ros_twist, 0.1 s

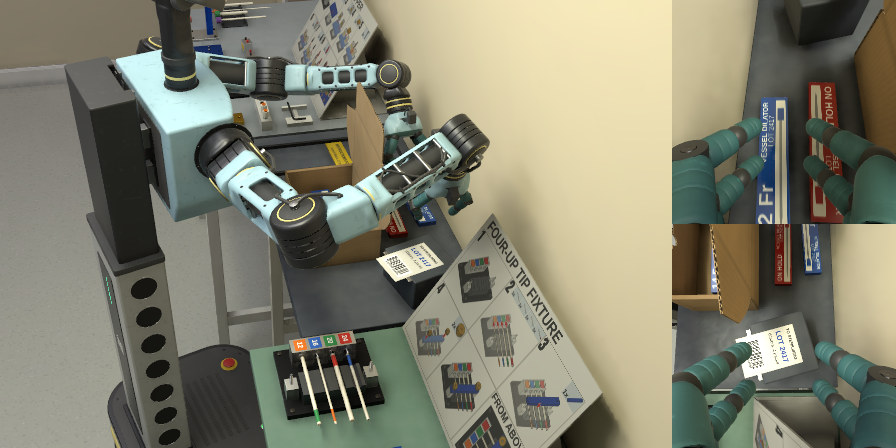R 390 -408 232, 12 41 -91, 96 -28 0, 51, tips 19 -34 131, 19 33 131, -19 33 131, -19 -33 131. L 523 -136 96, -12 -62 -78, -97 24 -4, 35, tips 19 25 131, 19 -25 131, -19 -26 131, -19 26 132. Base. Camera -372 -1390 1157, 38 68 -62, 88 -48 2

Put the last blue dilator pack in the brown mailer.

right_twist: {linear: {x: 0.000, y: 0.000, z: 0.000}, angular: {x: 0.00, y: 0.00, z: 0.00}}
right_gripper: {position: 0.051}
right_thumb: {thumb_x: 0.000, thumb_y: 0.000, thumb_z: 0.000}
right_index: {index_x: 0.000, index_y: 0.000, index_z: 0.000}
right_middle: {middle_x: 0.000, middle_y: 0.000, middle_z: 0.000}
right_ring: {ring_x: 0.000, ring_y: 0.000, ring_z: 0.000}
left_twist: {linear: {x: 0.010, y: -0.008, z: -0.043}, angular: {x: -0.05, y: 0.08, z: 0.04}}
left_gripper: {position: 0.037}
left_thumb: {thumb_x: 0.000, thumb_y: 0.029, thumb_z: 0.005}
left_index: {index_x: 0.000, index_y: -0.032, index_z: -0.001}
left_middle: {middle_x: 0.000, middle_y: -0.023, middle_z: 0.001}
left_ring: {ring_x: 0.000, ring_y: 0.031, ring_z: 0.000}
cmd_vel: {linear: {x: 0.000, y: 0.000}, angular: {z: 0.00}}
